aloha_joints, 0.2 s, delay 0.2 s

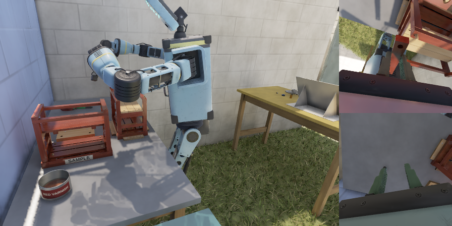R joints 99 48 -82 78 89 -99 -21, 530 -347 1102, 0 0 -100, -79 61 1, 42. L joints 87 49 -67 112 119 -105 96, 318 196 1122, -45 -22 -87, 44 -90 0, 21. Torso joints 514. Base. Camera 122 1202 1402, -5 -93 -37, -100 4 4
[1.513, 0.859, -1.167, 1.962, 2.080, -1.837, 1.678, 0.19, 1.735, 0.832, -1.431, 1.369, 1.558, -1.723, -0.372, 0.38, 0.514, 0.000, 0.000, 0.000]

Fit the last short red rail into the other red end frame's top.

[1.532, 0.750, -1.260, 1.951, 2.049, -1.800, 1.631, 0.00, 1.732, 0.831, -1.432, 1.367, 1.558, -1.722, -0.372, 0.38, 0.514, 0.000, 0.000, 0.000]
